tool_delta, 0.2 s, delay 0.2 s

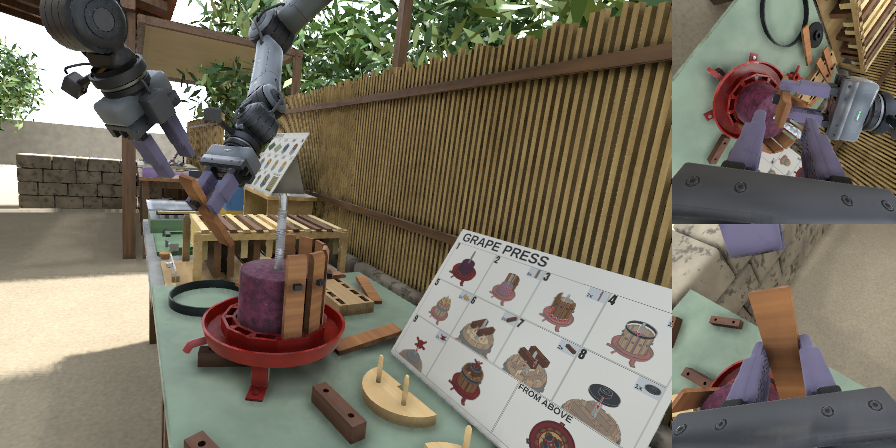R -222 104 669, -27 71 -64, -92 0 39, 34. L -251 30 607, 26 76 59, 35 -65 68, 40. Base. Camera 396, 2 18 98, 100 -9 0

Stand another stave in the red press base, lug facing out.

R500500500500500500466 L499499538499499515500
